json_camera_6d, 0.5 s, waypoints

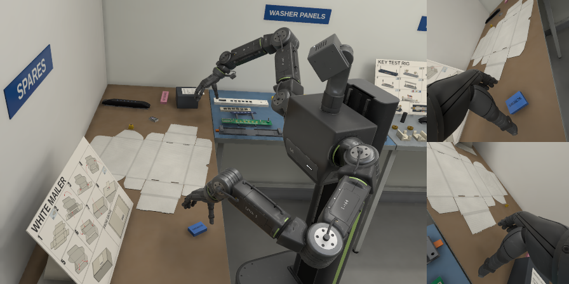R -28 -208 1855, -8 86 51, -92 13 -37, 81, tips 13 -10 103, 18 89 104, 3 90 105, -11 90 102, -24 88 86. L -38 224 1236, -13 88 46, 66 42 -62, 81, tips 13 10 103, 18 -89 104, 3 -90 105, -11 -90 102, -24 -88 86. Base. Camera 1709, 8 -86 -51
{"right": {"position": [-0.028, -0.208, 1.855], "rotation": [0.380, 0.499, -0.779, -0.922, 0.132, -0.365], "gripper": 0.081, "thumb": [0.013, -0.010, 0.103], "index": [0.018, 0.089, 0.104], "middle": [0.003, 0.090, 0.105], "ring": [-0.011, 0.090, 0.102], "little": [-0.024, 0.088, 0.086]}, "left": {"position": [-0.038, 0.224, 1.236], "rotation": [0.740, -0.227, 0.634, 0.661, 0.421, -0.621], "gripper": 0.081, "thumb": [0.013, 0.010, 0.103], "index": [0.018, -0.089, 0.104], "middle": [0.003, -0.090, 0.105], "ring": [-0.011, -0.090, 0.102], "little": [-0.024, -0.088, 0.086]}, "base": [0.000, 0.000, 0.000]}

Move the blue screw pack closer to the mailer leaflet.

{"right": {"position": [-0.028, -0.208, 1.855], "rotation": [0.380, 0.500, -0.778, -0.921, 0.131, -0.366], "gripper": 0.081, "thumb": [0.013, -0.010, 0.103], "index": [0.018, 0.089, 0.104], "middle": [0.003, 0.090, 0.105], "ring": [-0.011, 0.090, 0.102], "little": [-0.024, 0.088, 0.086]}, "left": {"position": [-0.044, 0.240, 1.261], "rotation": [0.791, -0.254, 0.557, 0.609, 0.419, -0.673], "gripper": 0.060, "thumb": [0.013, -0.004, 0.104], "index": [0.018, -0.074, 0.105], "middle": [0.003, -0.075, 0.105], "ring": [-0.010, -0.075, 0.102], "little": [-0.023, -0.077, 0.091]}, "base": [0.000, 0.000, 0.000]}
